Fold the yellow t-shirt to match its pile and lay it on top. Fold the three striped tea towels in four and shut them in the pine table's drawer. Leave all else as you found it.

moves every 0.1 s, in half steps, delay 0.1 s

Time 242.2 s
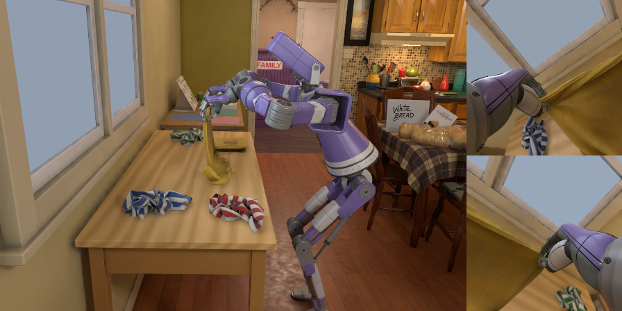C518 R471594735463593500407463498000t517542622i521558625m504557625r487552621e542576803 L472594663463593499593537501001t515460623i520444625m504444625r488449622e544573596

R450542501 L450540497
R452540499 L450540497
R452538499 L452540497
R452542499 L452542497
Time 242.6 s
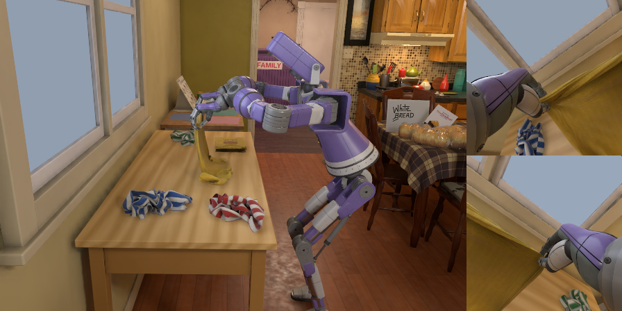C518 R461603734463593500407463498000t517542622i521558625m504557625r487552621e539580800 L462603663463593499593537501001t515460623i520444625m504444625r488449622e541578599

R452544501 L452542499
R452542501e486514484 L452542499e486514520
R454542501 L454542499
R454540499 L454542497
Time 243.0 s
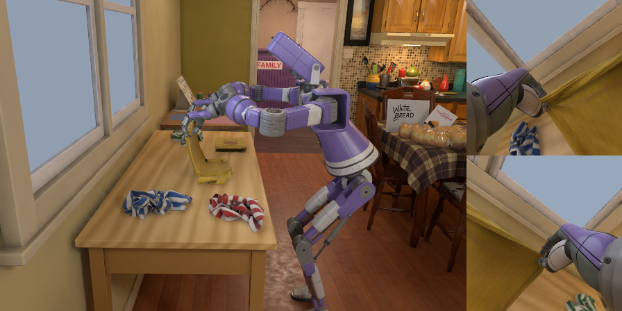C518 R451612734463593500407463498000t517542622i521558625m504557625r487552621e536584796 L452611663463593499593537501001t515460623i520444625m504444625r488449622e538582602

R456542499 L454542497
R462534499 L462534497
R472526502 L472526500
R486512500 L486512498
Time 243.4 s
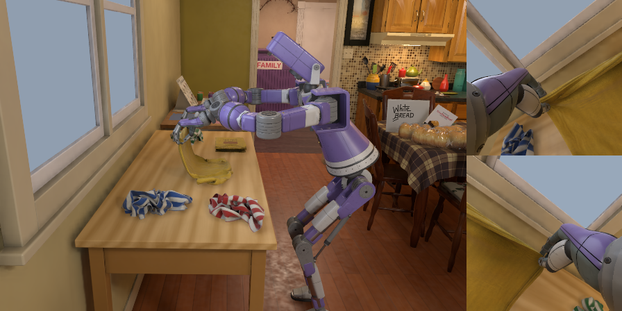C518 R443619734463593500407463498000t517542622i521558625m504557625r487552621e533588792 L444620662463593499593537501001t515460623i520444625m504444625r488449622e535585606

R494504502 L494504498
hold
hold
hold
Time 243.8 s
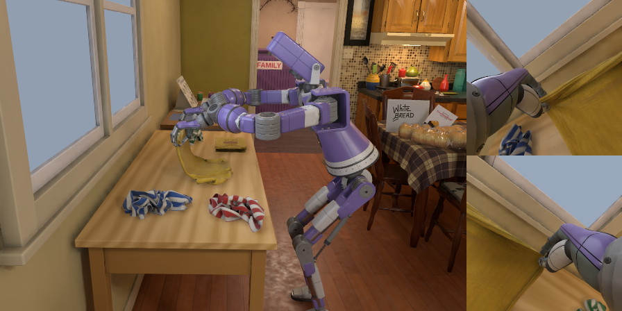C518 R442621734463593500407463498000t517542622i521558625m504557625r487552621e533588792 L443621662462593499593538502001t515460623i520444625m504444625r488449622e535586607

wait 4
R500500500
L502500500
R504500500 L504500500 B501500500
R508500500 L508500498 B504500500
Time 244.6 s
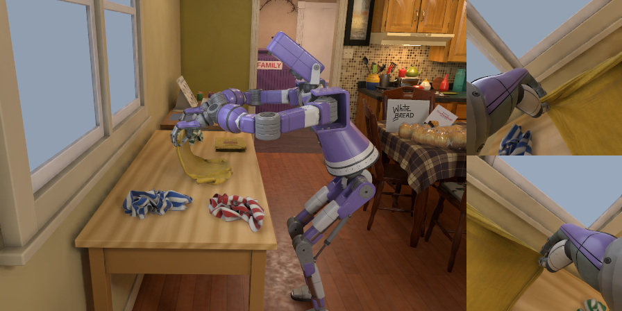C518 R442621734463593500407463498000t517542622i521558625m504557625r487552621e533588792 L443620662462593499593538502001t515460623i520444625m504444625r488449622e535586606

R512500500 L512500498 B506499500
R516500498 L516502498 B508499500
R520502500 L520500498 B510499500
R524500498 L524498496 B512499500
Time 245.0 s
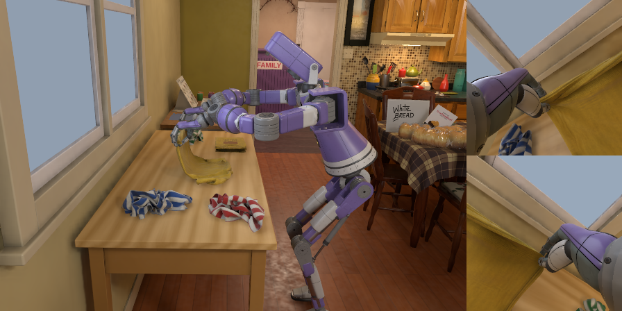C518 R442620734462593500407462498000t517542622i521558625m504557625r487552621e531588794 L443620662462593499593538502001t515460623i520444625m504444625r488449622e533586605

R526500496e510494514 L526500496e510492484 B514499500
R528502498 L528502496 B515499500
R530500498 L530500496 B515499500
R534500497 L532500496 B516498500
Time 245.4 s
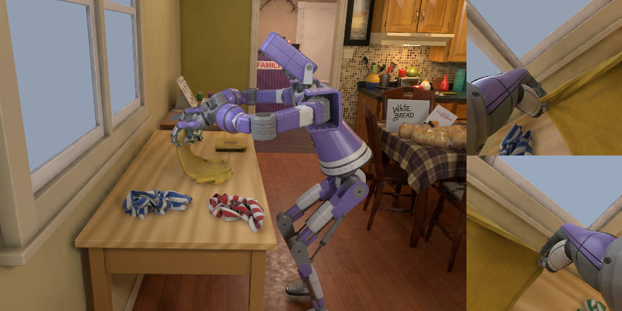C518 R442621734462593500407462498000t517542622i521558625m504557625r487552621e527588797 L443620662462593499592538502001t515460623i520444625m504444625r488449622e530585602

R534500499 L534500497 B516498500
R534500499 L534500499 B517498500
R532502498 L532502498 B516499500
R530500496 L530500496 B515499500
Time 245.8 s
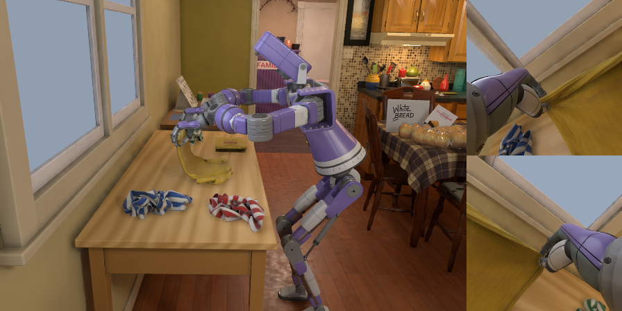C518 R442620734462593500407462498000t517542622i521558625m504557625r487552621e524588799 L443620662462593499593538502001t515460623i520444625m504444625r488449622e527586600

R530500496 L530500496 B515499500
R526500498 L528500496 B514499500
R522500500 L522500498 B512499500
R518500500 L518500496 B509499500
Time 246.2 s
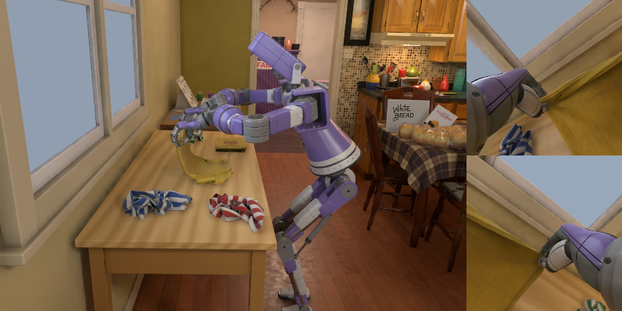C518 R442621734463593500407463498000t517542622i521558625m504557625r487552621e519589802 L443621662462593499593538502001t515460623i520444625m504444625r488449622e523586597

R518498498 L518498498 B507499500
R512500500e504494506 L512500500 B505499500
R506500500 L506500500 B503499500
hold
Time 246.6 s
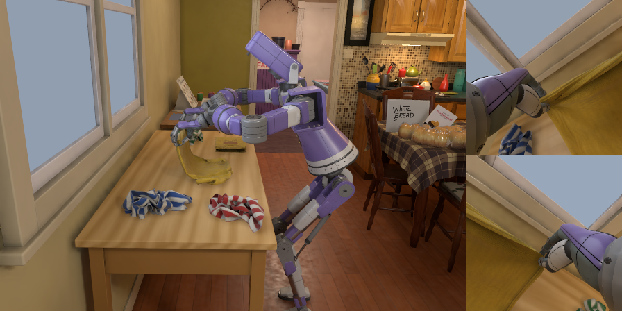C518 R442621734462593500407462498000t517542622i521558625m504557625r487552621e517588803 L443620662462593499593538502001t515460623i520444625m504444625r488449622e522586596

R502500500
hold
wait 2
L500500500
hold
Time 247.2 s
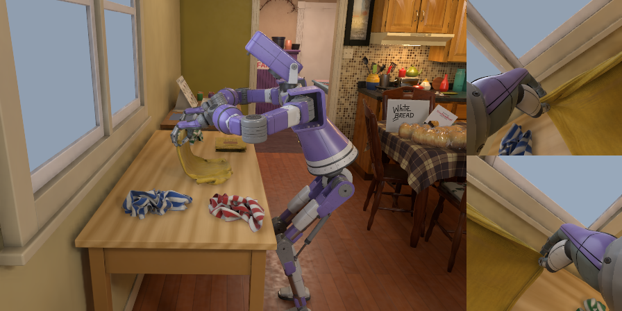C518 R442621734463593500407463498000t517542622i521558625m504557625r487552621e517588803 L443620662462593499593538502001t515460623i520444625m504444625r488449622e522586596

R496502500 L496502500
R486504500 L486504500
R472508500 L472508500
R460512499 L462512499
R454516501 L454516499
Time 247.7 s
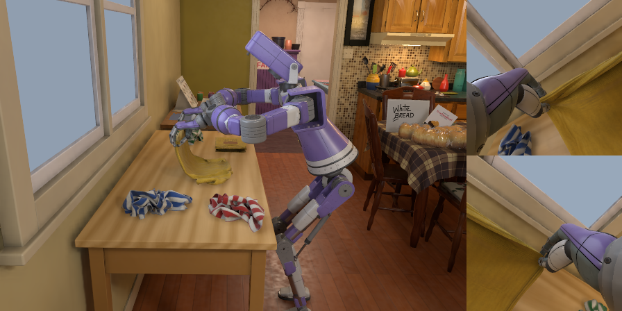C518 R439622734463593500407463498000t517542622i521558625m504557625r487552621e515589801 L440622662462593499593538502001t515460623i520444625m504444625r488449622e520587598

R454518501 L454518499
R454520501 L454520499
R456522501 L456522499
R456526499e486506480 L456526499e484506520
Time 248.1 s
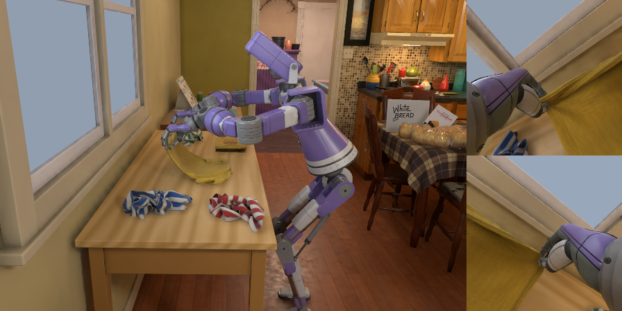C518 R429625734463593500407463498000t517542622i521558625m504557625r487552621e512591797 L430625662463593499593537502001t515460623i520444625m504444625r488449622e516590603

R458528499500500502500e486506480 L458528499
R458528501 L458528497
R462530501500500502500 L462530499500500502500
R462532501 L462532497
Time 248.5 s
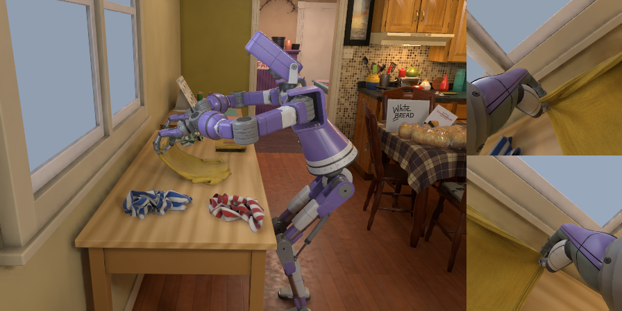C518 R420631734462593500407462498000t517542622i521558625m504557625r487552621e510593793 L422631662463593499593537502001t515460623i520444625m504444625r488449622e513591607

R462534499500500502500 L462536499500500502500
R464534499 L464534499
R464536499500500502500 L464534499500500502500
R464536499 L466536497
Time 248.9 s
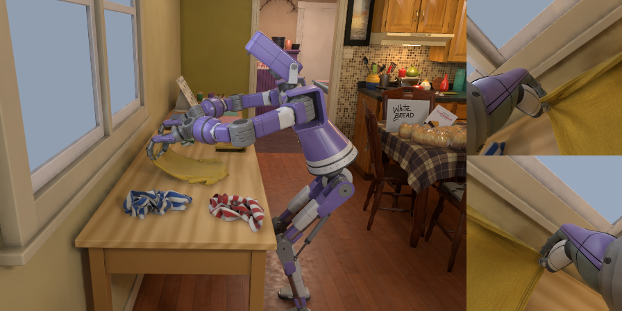C518 R414637734462592500408462498000t517542622i521558625m504557625r487552621e508596789 L415637662462592499592538502001t515460623i520444625m504444625r488449622e511594611

R466536501500500504500 L466536497500500502500
R466536499 L466536497500500504500e486514530
R468538500 L468538500
R472534500e490510470 L470534500
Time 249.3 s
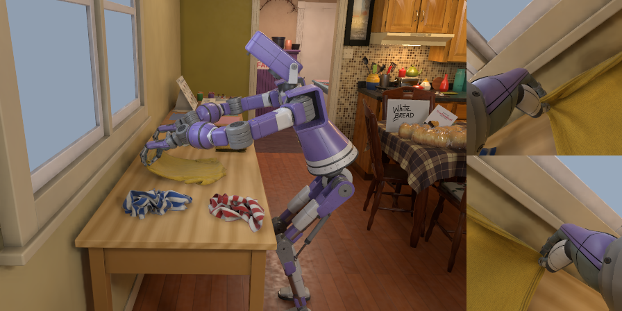C518 R406646734460592500408460498000t517542622i521558625m504557625r487552621e505601781 L407646662460592499592540501001t515460623i520444625m504444625r488449622e508598618

R478526502500500502500e492506478 L478528498500500502500
R486516502 L486516498
hold
L498500500
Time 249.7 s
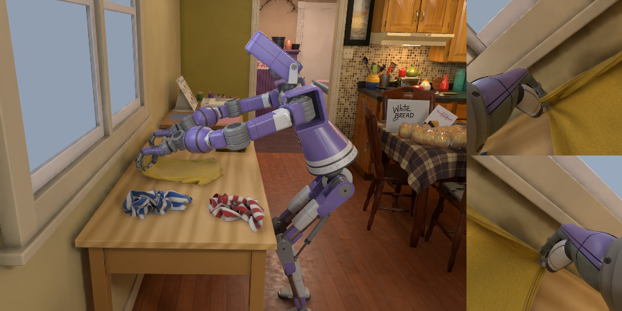C518 R402651734460592500409460498000t517542622i521558625m504557625r487552621e504602778 L403651662459591500591541501001t515460623i520444625m504444625r488449622e507600622

hold
R500500500
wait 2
R498500500 L500502500
R494506500 L496506500
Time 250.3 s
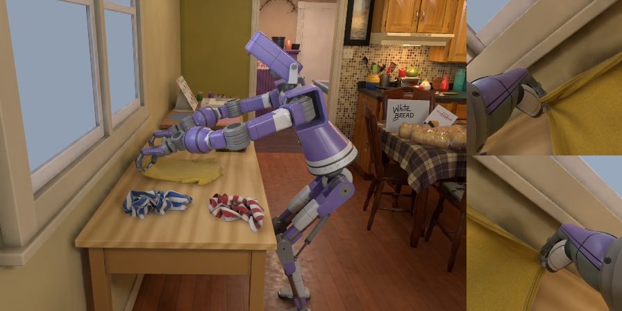C518 R402651734460591500409460498000t517542622i521558625m504557625r487552621e504602777 L403651662459591500591541501001t515460623i520444625m504444625r488449622e507601622

R490512500 L492514500
R486522500500502502500 L486522498
R482528502 L480526500500500502500
R480532500498500502500 L478528498
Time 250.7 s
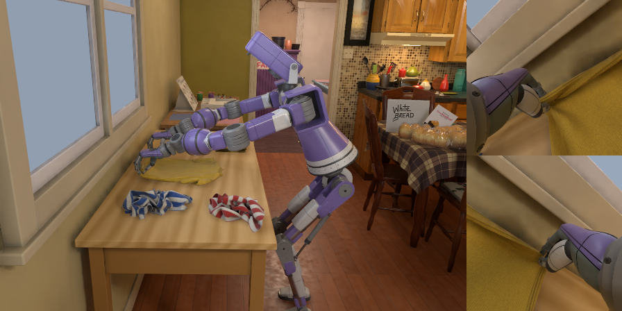C518 R399655734459591500409459499000t517542622i521558625m504557625r487552621e503604773 L400654662459591499591541501001t515460623i520444625m504444625r488449622e506602626

R478528502 L480530500500500502500
R482522500500500502500 L484526498
R488516500 L488518500500500502500
R494510500
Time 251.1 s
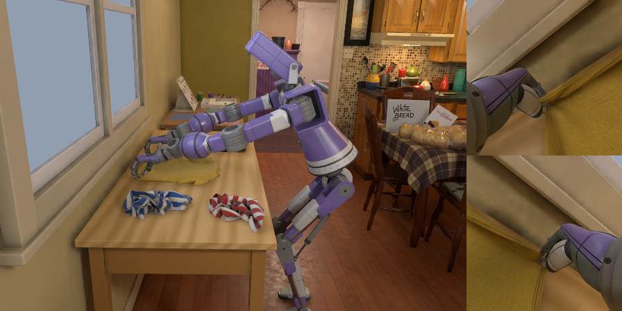C518 R395659734458591499409458499000t517542622i521558625m504557625r487552621e502606767 L396660662458591500591542501001t515460623i520444625m504444625r488449622e504605632

L498502500
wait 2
Lt502489496i500508497
Rt500509497i499492497 Lt501490497i500507498m500504499
Lt501491498i500506498
Rt499504498i500495498m500498499r500503500 Lt501495498i500503498m500501499r500497500
R500500502t499497500i500499499m500501500r500506500 Lt500501500i500499499m500499499r500494500
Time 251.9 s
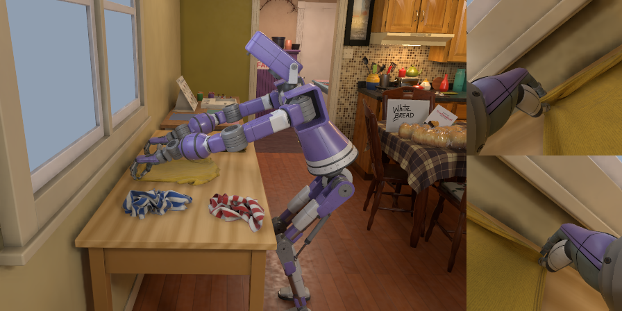C518 R395660734458591499409458499000t517542623i521558625m504557625r487553621e502606766 L396660662458591500591542501001t515460623i521444625m504443626r488448622e504605633

Rt498486502i500508500m500509501r500512500 Lt500511501i500491500m500492500r500488500
R502498502t498491502i500504500m500504500r500507500 Lt500507501i500496500m500496500r500493500
Rt499488502i500509501m500508501r500509500 L500498500t500511501i500492501m500492500r500491500
Rt500496500i500502500m500502500r500503500 Lt500503500i500498500m500498500r500497500
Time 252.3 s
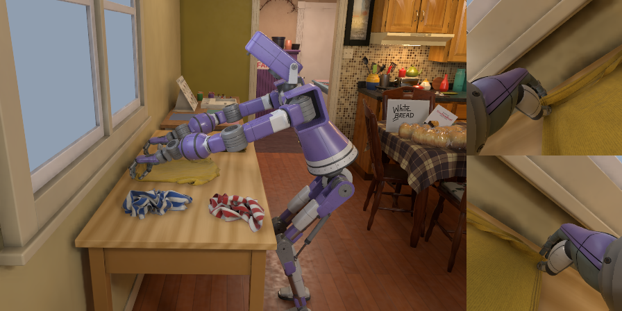C518 R395660734458591499409458499017t515531624i521563625m504563625r487563621e502606767 L396660662458591499591542501016t515469624i521438625m504438625r488438622e504605632

Rt500492500i500507500m500507500r500507500 L502498500t500507500i500492500m500493500r500492500
Rt500491500i500509500m500509500r500509500 Lt500510500i500490500m500490500r500490500
hold
Lt500506500
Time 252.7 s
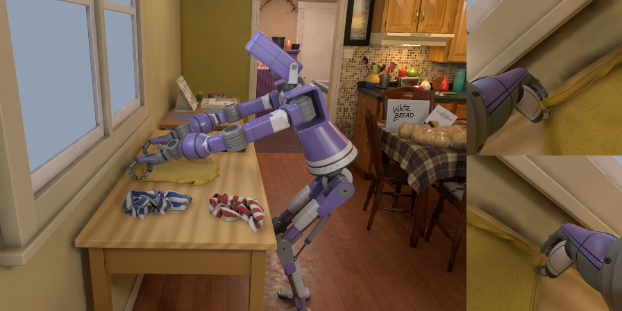C518 R395660734458591499409458499035t515522624i521572625m504573626r487573621e502606767 L396660662458591500591542501036t515478624i521427625m504427625r487427622e505605632

Rt500497500
Rt500497500
hold
Rt501497500
Rt501497500 Lt500502501
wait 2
Rt500497501
Rt500496501i500501500m500501500r500501500 L500500500498498500500t500503500i500499500r500499500
